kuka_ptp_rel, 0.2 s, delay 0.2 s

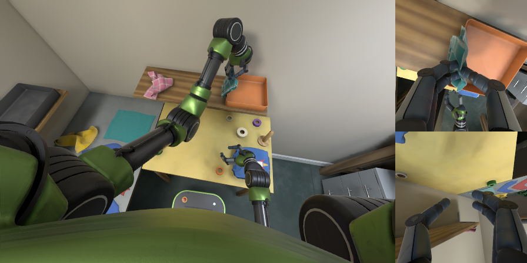R joints -4 -37 126 6 -29 -126, 382 -112 198, 43 63 -65, -82 57 0, 41, tips 0 -29 145, 12 28 146, -12 28 146. L joints -24 47 81 29 -95 134, 668 -91 449, 14 0 -99, 19 -98 2, 0, tips 0 7 142, 12 -9 145, -12 -7 144. Torso joints 751. Base. Camera 96 7 957, 45 6 -89, 13 -99 0

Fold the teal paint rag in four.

R: GRIP(41.2)
L: PTP_REL {A1 -1.56, A2 0.73, A3 -2.46, A4 -1.73, A5 1.48, A6 0.03}
